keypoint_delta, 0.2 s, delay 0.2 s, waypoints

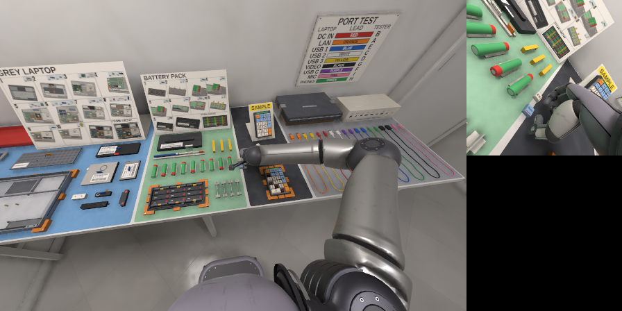R 47 593 416, 0 100 0, -18 0 98, 14, tips 14 21 90, 14 58 91, 5 37 63, -8 34 55. Base. Head -8 52. Camera 620, 0 79 61, 100 0 0

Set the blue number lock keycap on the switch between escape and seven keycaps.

R491517498500500496498500505t500500500i500500500m500500500r500500500 B500501500
